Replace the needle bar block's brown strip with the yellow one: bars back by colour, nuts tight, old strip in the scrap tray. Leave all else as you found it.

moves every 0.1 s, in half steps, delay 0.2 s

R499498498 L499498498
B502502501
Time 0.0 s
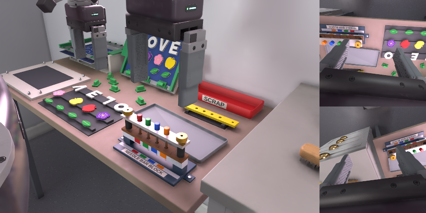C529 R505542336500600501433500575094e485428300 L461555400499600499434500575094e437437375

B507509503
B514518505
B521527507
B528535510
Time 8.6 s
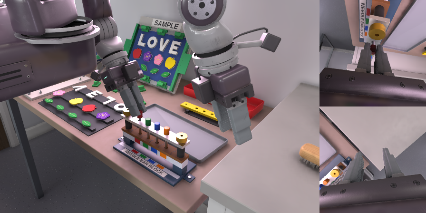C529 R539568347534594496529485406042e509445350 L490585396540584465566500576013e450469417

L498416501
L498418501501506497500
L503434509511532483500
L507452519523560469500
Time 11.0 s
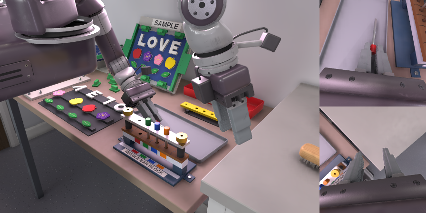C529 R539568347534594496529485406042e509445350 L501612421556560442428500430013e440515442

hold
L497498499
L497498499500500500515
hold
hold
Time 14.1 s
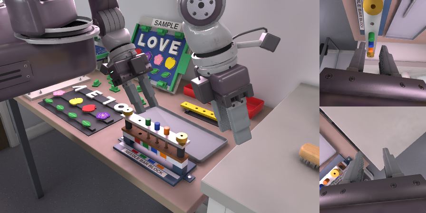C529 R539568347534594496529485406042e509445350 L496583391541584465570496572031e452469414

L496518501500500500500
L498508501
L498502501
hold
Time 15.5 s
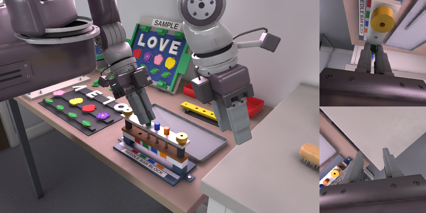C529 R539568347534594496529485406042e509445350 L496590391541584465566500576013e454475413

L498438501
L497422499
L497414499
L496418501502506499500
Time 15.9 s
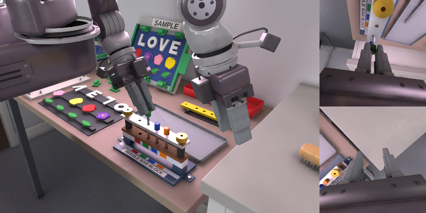C529 R539568347534594496529485406042e509445350 L496580391541584465565499576013e449463413

L501432515512530485500
L503452528522558471500
L505478539531576460500
L505498545535584454500
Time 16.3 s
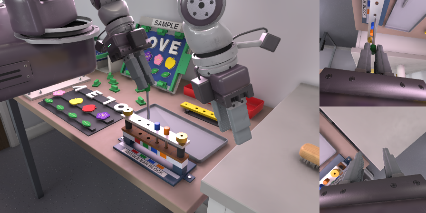C529 R539568347534594496529485406042e509445350 L496564392542583464576490564013e444452417

L505508545537584449500
L505512545541582446500
L505516545542582445500
L505524545542580445500
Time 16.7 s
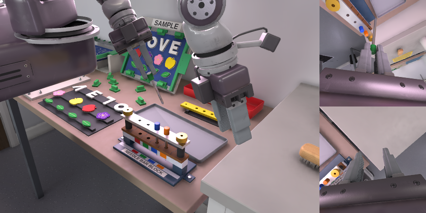C529 R539568347534594496529485406042e509445350 L497563400545579458589456512013e442455423

L505536545542578443500
L505548545544576443500
L505566545547574439500
L503580546546572438500
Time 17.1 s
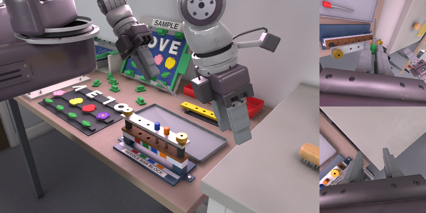C529 R539568347534594496529485406042e509445350 L499569410549573452552432448013e441464431

L503588546546570438500
L503590546548570437500
L504588543549566434500
L504588541548560437500
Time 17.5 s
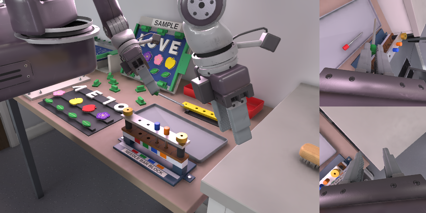C529 R539568347534594496529485406042e509445350 L501588421552566446474452416013e442491442

Re502500499 L500582532536544452500e484608516
L500572519522526471500
L499554509512512485500
L499534503
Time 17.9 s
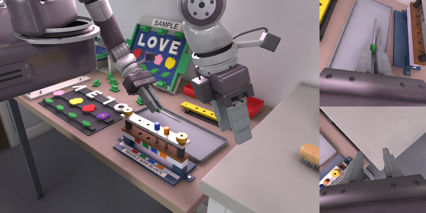C529 R539568347534594496530485406042e509445350 L502606428555560442431495428013e440513446

L497516499
L497504499
hold
hold
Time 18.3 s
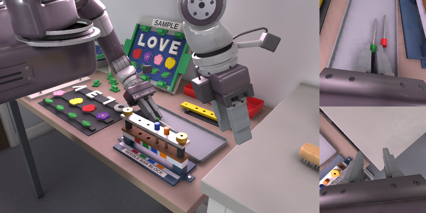C529 R539568347534594496529485406042e509445350 L502613429556560443428500430013e440518446

L497498499500500500515
L497498499
hold
hold
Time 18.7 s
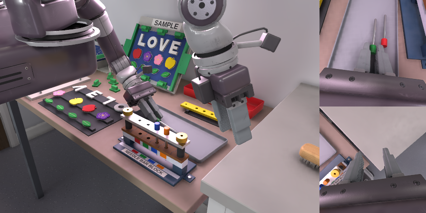C529 R539568347534594496529485406042e510445350 L502613429556560443429500430028e440518446

hold
hold
L498484501
L497466499499498503500
L498440488490486514500
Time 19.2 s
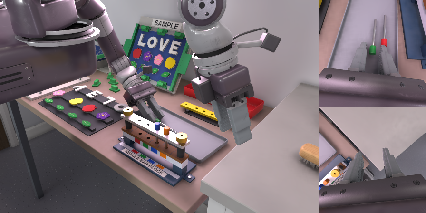C529 R539568347534594496529485406042e510445350 L502613429556560443429500430028e440518446

L498420477476472529500
L500418464463454547500
L499426454455440560500
L499432448452434563500
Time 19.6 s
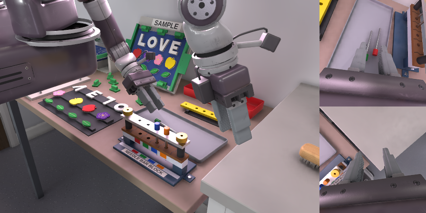C529 R539568347534594496529485406042e510445350 L502597425555563445447475419028e440500443

L499434448452430563500
L498436450451428561500
L498442450453428561500
L498456450454426558500
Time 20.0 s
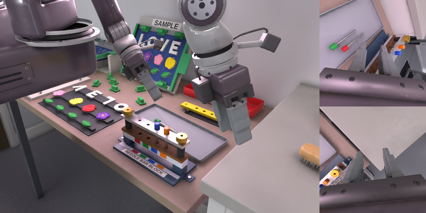C529 R539568347534594496529485406042e510445350 L502585415552569450504439421028e442485437

L499468449456424557500
L499482449458424555500
L498492450458422555503
L496500451459420552500
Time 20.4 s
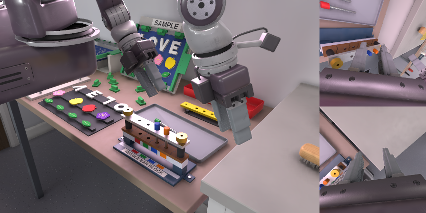C529 R539568347534594496529485406042e510445350 L502577405548575455567435463028e444472428

L498504452461418552500
L498508452462416549500
L498512452463416547500
L496528457469426540500
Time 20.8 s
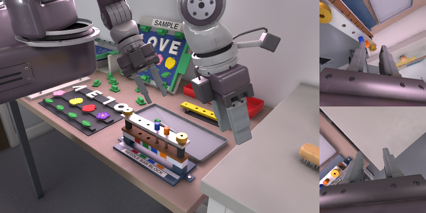C529 R539568347534594496529485406042e509445350 L502578393543581461588471538031e450467417

L497544467475440532500
L498544482485466518500
L499536496
L496528501
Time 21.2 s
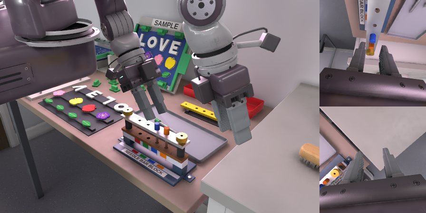C529 R539568347534594496529485406042e509445350 L502585385540585465567499574031e453470410

L496520501
L498508501
hold
hold
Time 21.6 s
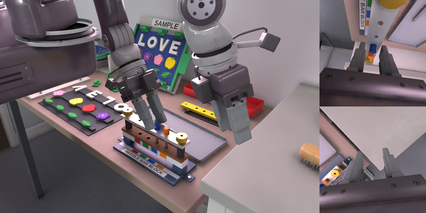C529 R539568347534594496529485406042e509445350 L502590385540584464566500575031e455476410

L498498501500500500478
hold
hold
hold
hold
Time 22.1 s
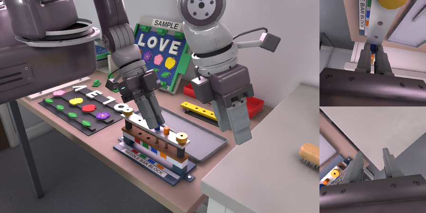C529 R539568347534594496529485406042e509445350 L502590385540584464566500575013e456476410

L498496501500500500495
L498490501500500500504
L498476501
L498458501
L496438499
L496422499
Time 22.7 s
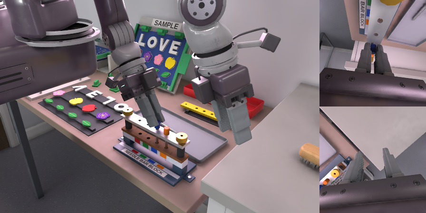C529 R539568347534594496529485406042e509445350 L502587385540584465566500575013e454472410

L497414499500500500500
L499416503501504497500
L498432518510528486500
L498450537522556471500
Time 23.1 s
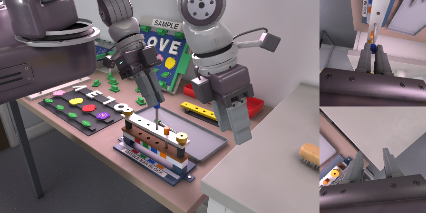C529 R539568347534594496529485406042e509445350 L502573386541584465566500575013e450460410

L499478551531574460500
L499498559536584452500
L499508559537584449500
L499512559539582448500
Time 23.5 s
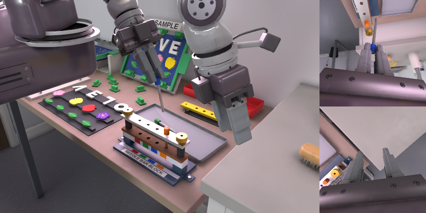C529 R539568347534594496529485406042e509445350 L502562394543581460588471538013e444454419

L497518560541582446500
L497524560542582443500
L497538560546580442500
L499550559546576442500
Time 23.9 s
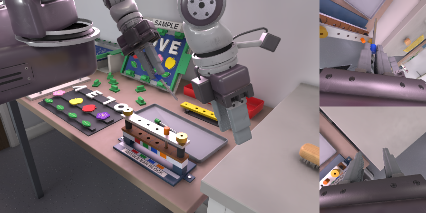C529 R539568347534594496529485406042e509445350 L502565405547576455577440479013e443460427

L499564559545574440500
L497578560546572438500
L497586560548570437500
L497590560549570434500
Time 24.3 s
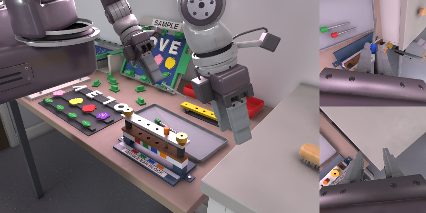C529 R539568347534594496529485406042e509445350 L502578420551569448509436424013e443479440

L497592560549568434500
L497590558546562438500
L498582543537544453500
L498572524524526471500
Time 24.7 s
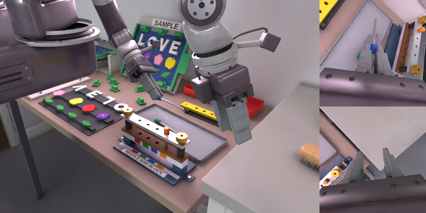C529 R539568347534594496529485406042e509445350 L502595431554563444450470419013e442498448

L499554509512510485500
L499534503504502494500
Re502500499 L498514501e492522494
L498504501
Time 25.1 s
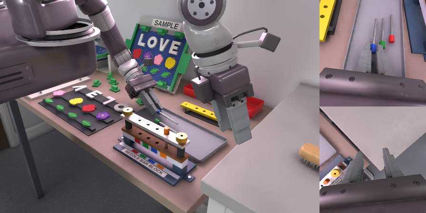C529 R539568347534594496530485406042e509445350 L502611437555560442428499430013e440517452

hold
hold
L497498499500500500515
hold
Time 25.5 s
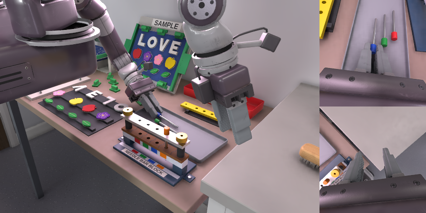C529 R539568347534594496529485406042e510445350 L502613437556560443428500430013e439519451

hold
hold
hold
hold
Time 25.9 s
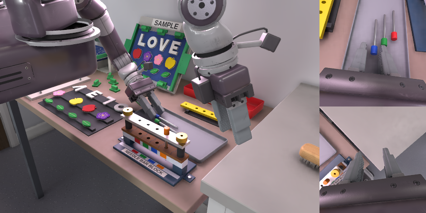C529 R539568347534594496529485406042e510445350 L502613437556560443428500430028e439519451

hold
L500484500
L499468498499498503500
L499440485490486514500
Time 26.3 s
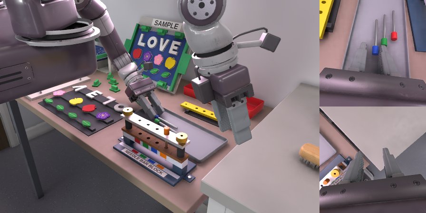C529 R539568347534594496529485406042e510445350 L502613437556560443428500430028e439519451

L500418470478472529500
L503418453465454546500
L504428439455440560500
L505432435450434564500
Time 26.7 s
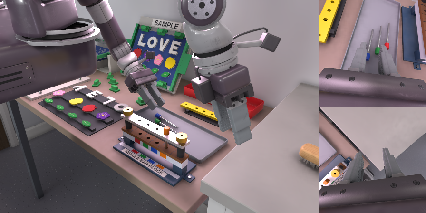C529 R539568347534594496529485406042e510445350 L503599433555562445441482421028e440501447

L505434435450430564500
L505438435451428561500
L502446434455428560500
L504456433454426558500
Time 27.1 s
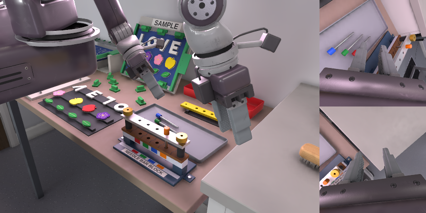C529 R539568347534594496529485406042e510445350 L504587421552568449495442418028e443486440

L505468435456424557500
L505480435456422556500
L503490435458420555503
L503498435459418552500
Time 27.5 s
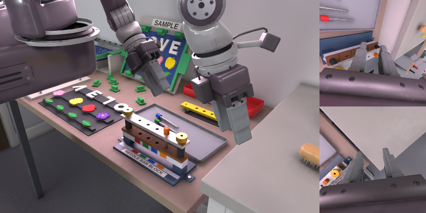C529 R539568347534594496529485406042e510445350 L505578407548574454561434457028e446473429

L504504437460418550500
L503508435460416550500
L504512437464416548500
L503528446469428540500
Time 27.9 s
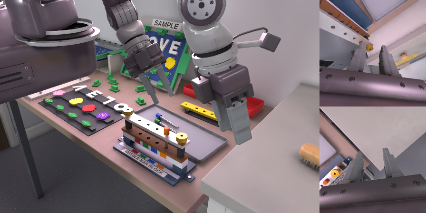C529 R539568347534594496529485406042e510445350 L506577393545580460589461522031e451468418

L501544460476444529500
L499544479486468515500
L498536494
L498526501
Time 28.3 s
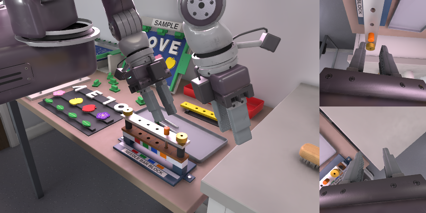C529 R539568347534594496529485406042e510445350 L507583381540584465569497572031e456471407

L498518501
L498510501
hold
hold
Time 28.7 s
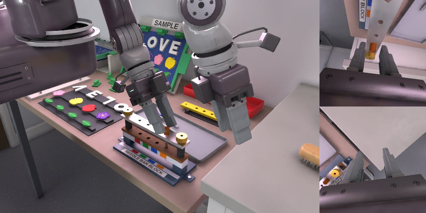C529 R539568347534594496529485406042e510445350 L508590380540584465566500575031e457477406

L498498501500500500478
hold
hold
hold
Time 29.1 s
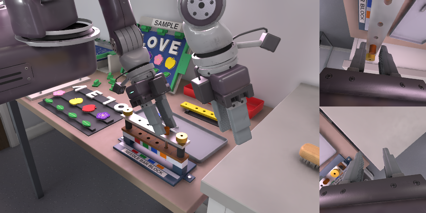C529 R539568347534594496529485406042e510445350 L508591380540584465566500575013e458478406

hold
L498496501500500500495
L498490501500500500504
L498474501
L498458501
L496438499
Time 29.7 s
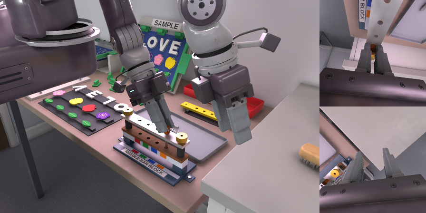C529 R539568347534594496529485406042e510445350 L508589381540584465566500575013e457477406

L496422499
L498414501
L497418503501506497500
L495432523510528486500
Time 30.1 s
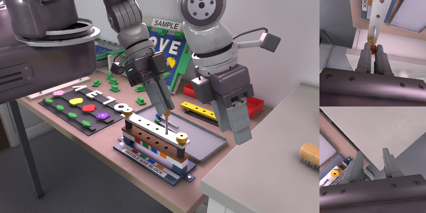C529 R539568347534594496529485406042e510445350 L507575381541584465566500575013e454466407

L494452544521552474500
L494478563531572462500
L494498574537582453500
L493508577537584449500
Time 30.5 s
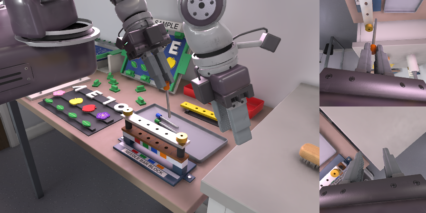C529 R539568347534594496529485406042e510445350 L507562389543582462586477547013e448454414

L492514575539584446500
L492520575541584446500
L493526577544582444500
L492538575544578443500
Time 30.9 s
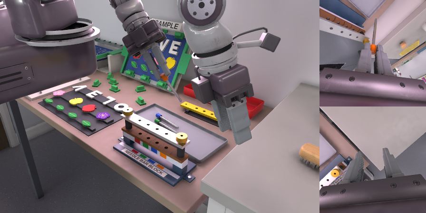C529 R539568347534594496529485406042e510445350 L506565403547577456582443488013e446458424

L492550575545578440500
L492564575547576439500
L493578577548574437500
L493586577547572435500
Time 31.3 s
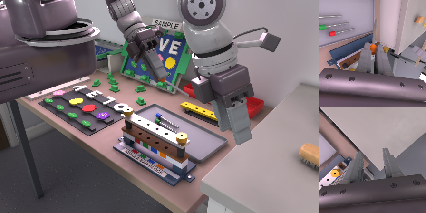C529 R539568347534594496529485406042e510445350 L504576421550570449519434427013e444475439

L490588575549570434500
L490590575551568434500
L493588570548562437500
L495582553537544453500
